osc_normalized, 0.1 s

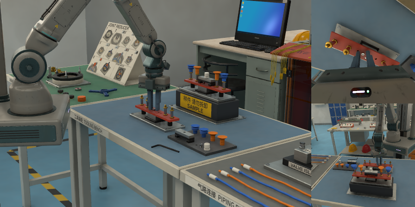R 493 136 57, -1 0 -100, 86 -51 0, 18. Base. Camera 357 -1750 591, 7 96 -27, 100 -8 0

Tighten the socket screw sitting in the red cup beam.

[0.000, 0.000, 0.000, 0.006, -0.003, 0.334, 0.68, 0.000, 0.000, 0.000]
